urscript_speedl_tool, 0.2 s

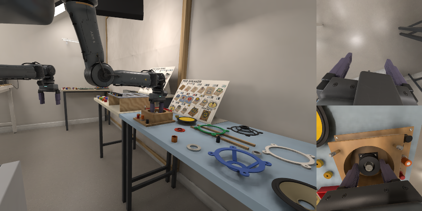R -1 205 876, 0 100 0, -78 0 -63, 57. L -713 181 946, 0 100 0, 100 0 -1, 94. Camera 1055, 1 18 98, 100 -4 0

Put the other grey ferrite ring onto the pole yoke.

speedl(in_tool([0.000, 0.001, 0.025, 0.00, 0.00, 0.00]), a=5) # right
rq_move(128) # right
speedl(in_tool([0.000, 0.000, 0.000, 0.00, 0.00, 0.00]), a=5) # left
rq_move(0) # left
